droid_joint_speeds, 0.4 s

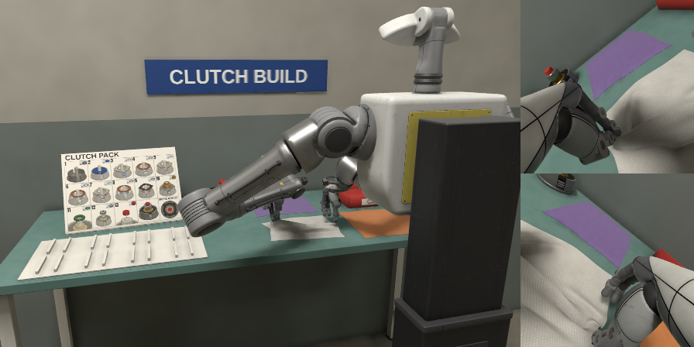R joints 69 23 -98 124 27 -98 121, 469 58 48, -1 0 -100, 100 0 0, 51, tips 13 18 134, 25 85 135, 7 85 135, -11 43 71. L joints 12 58 -44 139 13 -80 67, 476 267 54, 1 0 -100, -100 0 -1, 0, tips 19 -53 128, 29 -56 136, 4 -36 126, -11 -47 60. Torso joints 811. Base. Camera -825 635 564, 94 -23 -25, -24 -97 0

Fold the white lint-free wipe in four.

[-0.05, -0.02, -0.05, -0.07, -0.07, 0.05, -0.01, 0.51, 0.000, 0.000, 0.000, 0.000, 0.000, 0.000, 0.000, 0.000, 0.000, 0.000, 0.000, 0.000, 0.00, 0.00, 0.00, 0.00, 0.00, 0.00, 0.00, 1.00, 0.000, 0.000, 0.000, 0.000, 0.000, 0.000, 0.000, 0.000, 0.000, 0.000, 0.000, 0.000, 0.000, 0.000, 0.000, 0.000]
